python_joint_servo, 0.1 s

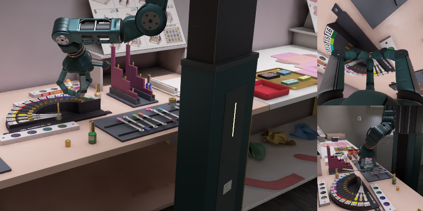R joints -35 1 87 -38 -102 -63, 354 103 91, 9 0 -100, -13 99 -1, 10, tips 0 -13 136, 11 7 137, -12 7 136. Torso joints 835. Base. Camera -716 1043 564, 58 -75 -33, -78 -62 4
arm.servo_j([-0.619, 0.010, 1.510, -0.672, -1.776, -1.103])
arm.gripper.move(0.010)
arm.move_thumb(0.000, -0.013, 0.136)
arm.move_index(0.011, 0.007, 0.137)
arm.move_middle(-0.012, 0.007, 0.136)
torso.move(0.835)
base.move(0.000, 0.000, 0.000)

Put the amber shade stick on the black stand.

arm.servo_j([-0.627, 0.016, 1.503, -0.700, -1.690, -1.238])
arm.gripper.move(0.000)
arm.move_thumb(0.000, -0.010, 0.135)
arm.move_index(0.007, 0.004, 0.134)
arm.move_middle(-0.008, 0.004, 0.133)
